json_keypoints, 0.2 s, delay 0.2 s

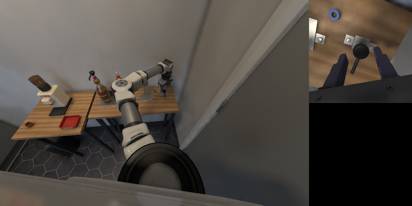R 869 -2 75, 6 1 -100, 71 -71 4, 48. Base. Camera 244 9 678, 61 7 -79, 12 -99 0
{"arm": {"points": [860.9, -3.3, 194.7, 844.5, 22.4, 73.8, 892.6, -25.5, 76.2]}, "base": [0.0, 0.0, 0.000]}

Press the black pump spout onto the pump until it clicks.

{"arm": {"points": [862.0, -3.7, 181.0, 847.7, 19.8, 60.2, 891.5, -23.9, 62.4]}}
